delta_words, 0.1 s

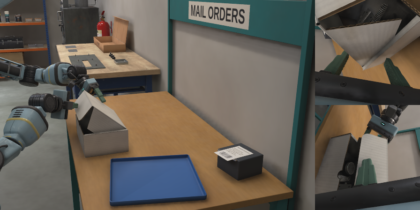R -347 450 1431, 35 32 88, 12 -95 30, 0. L -270 499 1577, 55 64 -53, -47 77 44, 81. Base. Camera 1421, 0 30 95, 100 1 0

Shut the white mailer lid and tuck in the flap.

R right 17 down 12 away 4 tipaway 6 tipright 3 open 1 L left 3 down 5 near 1 tipleft 1 close 1
